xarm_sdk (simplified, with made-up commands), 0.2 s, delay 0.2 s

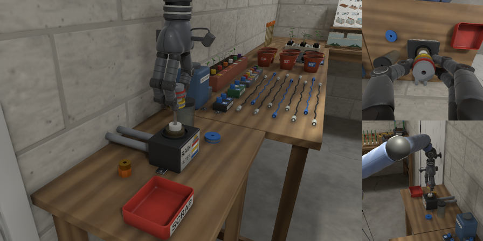R 699 51 173, 1 1 -100, -27 96 0, 38, tips 0 -30 176, 15 31 178, -15 30 178. Camera 272 492 398, 61 -67 -42, -73 -68 2
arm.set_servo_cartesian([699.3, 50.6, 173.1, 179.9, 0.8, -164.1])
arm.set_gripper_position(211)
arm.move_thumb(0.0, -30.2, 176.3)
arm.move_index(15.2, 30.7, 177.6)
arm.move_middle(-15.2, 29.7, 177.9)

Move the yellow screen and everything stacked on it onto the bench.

arm.set_servo_cartesian([671.2, 48.1, 231.5, 180.0, 0.6, -164.3])
arm.set_gripper_position(125)
arm.move_thumb(0.0, -16.0, 172.3)
arm.move_index(15.2, 20.7, 174.6)
arm.move_middle(-15.2, 18.7, 174.9)
